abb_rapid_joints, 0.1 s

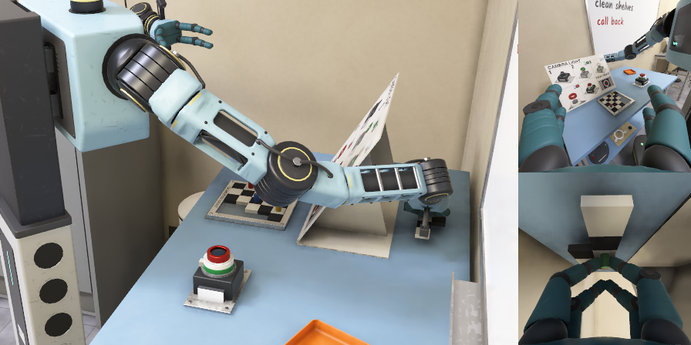R joints 40 41 -27 49 -86 56 21, 648 -366 852, 57 51 -64, -66 75 0, 6, tips 18 -11 130, 19 12 131, -19 6 130, -19 -4 130. L joints 0 42 22 105 129 -95 19, 394 261 1094, 7 -99 -11, -99 -6 -11, 112, tips 19 66 131, 19 -66 131, -19 -66 131, -19 66 131. Torso joints 713. Base. Camera -381 -1243 1568, 50 75 -44, 84 -55 1
T_ROB_R: MoveAbsJ [40.0,40.7,-26.9,48.6,-85.9,56.5,20.9], vmax, fine, tool0;
T_ROB_R: g_MoveTo 6.2;
T_ROB_R: Set_thumb [18.4,-10.5,130.1];
T_ROB_R: Set_index [18.6,11.9,131.5];
T_ROB_R: Set_middle [-18.6,6.1,130.3];
T_ROB_R: Set_ring [-18.6,-3.9,130.2];
T_ROB_L: MoveAbsJ [-0.2,42.3,22.4,104.8,129.0,-94.6,19.2], vmax, fine, tool0;
T_ROB_L: g_MoveTo 111.7;
T_ROB_L: Set_thumb [18.6,66.1,131.0];
T_ROB_L: Set_index [18.6,-66.2,131.0];
T_ROB_L: Set_middle [-18.6,-66.1,131.0];
T_ROB_L: Set_ring [-18.6,66.1,131.0];
Set_torso [712.7];
Set_base [0.0,0.0,0.0];

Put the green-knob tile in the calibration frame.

T_ROB_R: MoveAbsJ [30.1,51.7,-23.5,66.6,-83.6,55.0,31.3], vmax, fine, tool0;
T_ROB_R: g_MoveTo 0.0;
T_ROB_R: Set_thumb [18.3,6.9,121.1];
T_ROB_R: Set_index [18.6,-17.4,114.7];
T_ROB_R: Set_middle [-18.6,-18.9,114.1];
T_ROB_R: Set_ring [-18.6,20.9,113.1];
T_ROB_L: MoveAbsJ [-0.3,42.2,22.6,105.0,129.0,-94.6,19.2], vmax, fine, tool0;
Set_base [0.0,-0.1,0.0];
